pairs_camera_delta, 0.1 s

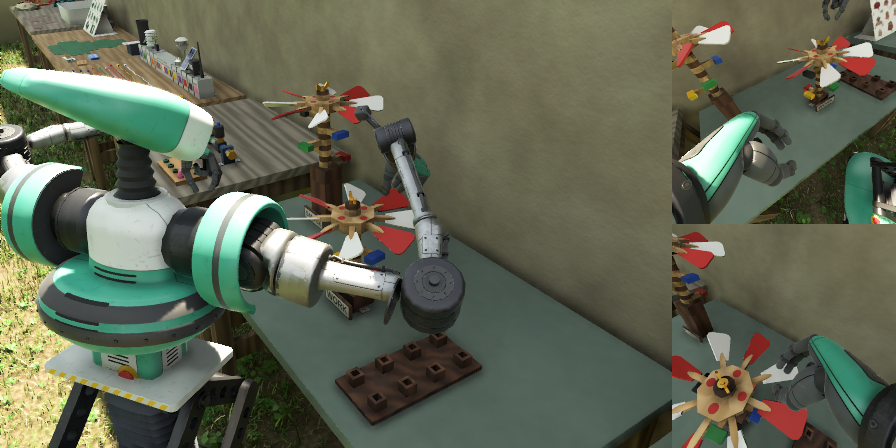R 126 -80 1271, -26 66 70, 73 -34 59, 24, tips 15 28 124, 24 66 125, 6 66 125, -10 40 66, -21 39 60. L -339 -95 1476, 14 99 8, -95 16 -26, 24, tips 15 -27 124, 24 -66 126, 6 -66 126, -10 -40 66, -21 -39 59. Base. Camera 1629, -3 -88 -48

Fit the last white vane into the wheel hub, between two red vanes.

done
